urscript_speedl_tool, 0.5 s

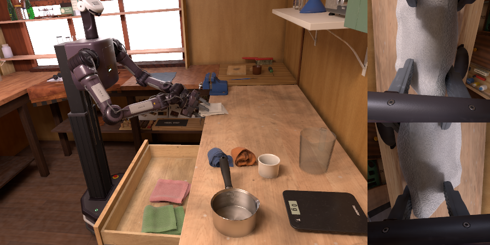R 78 624 1477, 85 52 3, 53 -85 -7, 43. L 91 625 1566, 81 52 -26, -52 85 7, 43. Base. Camera 1514, -3 42 91, 100 7 0

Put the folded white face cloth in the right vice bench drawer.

speedl(in_tool([0.003, 0.008, -0.017, 0.00, 0.00, 0.00]), a=5) # right
rq_move(216) # right
speedl(in_tool([0.002, -0.010, -0.016, 0.00, 0.00, 0.00]), a=5) # left
rq_move(217) # left
set_base([0.000, 0.000, 0.000])
